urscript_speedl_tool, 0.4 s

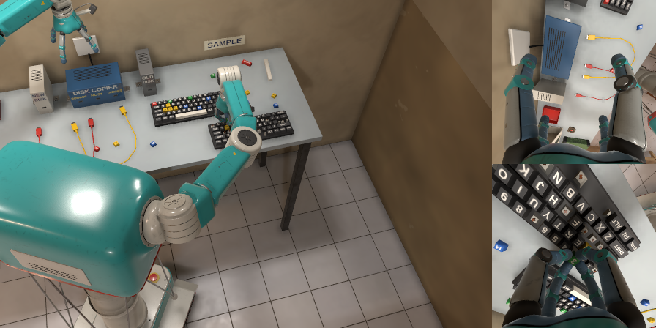R -4 1329 1075, 0 100 0, -96 0 -27, 12, tips 0 -13 122, 12 0 121, 0 12 121, -13 0 121. L -499 1073 1154, 0 100 0, 97 0 -26, 126, tips 0 73 123, 73 0 123, 0 -73 123, -73 0 123. Base. Camera 2194, 4 83 55, 100 -5 0

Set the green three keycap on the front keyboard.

speedl(in_tool([0.000, -0.001, 0.004, 0.00, 0.00, 0.00]), a=5) # right
rq_move(255) # right
set_thumb([0.000, 0.000, 0.000]) # right
set_index([0.000, 0.000, 0.000]) # right
set_middle([0.000, 0.000, 0.000]) # right
set_ring([0.000, 0.000, 0.000]) # right
speedl(in_tool([0.000, 0.000, 0.000, 0.00, 0.00, 0.00]), a=5) # left
rq_move(0) # left
set_thumb([0.000, 0.000, 0.000]) # left
set_index([0.000, 0.000, 0.000]) # left
set_middle([0.000, 0.000, 0.000]) # left
set_ring([0.000, 0.000, 0.000]) # left
set_base([0.000, 0.000, 0.000])
